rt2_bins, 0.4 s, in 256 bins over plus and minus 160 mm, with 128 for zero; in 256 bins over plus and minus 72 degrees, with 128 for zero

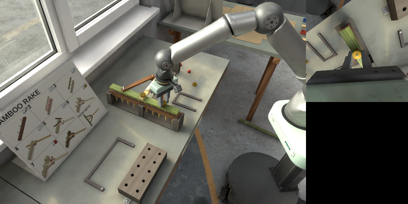R 638 -90 131, 0 0 -100, 84 55 0, 23. Camera 743 625 878, -6 -69 -72, -100 8 0

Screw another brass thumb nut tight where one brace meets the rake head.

0 128 128 128 128 128 46 255
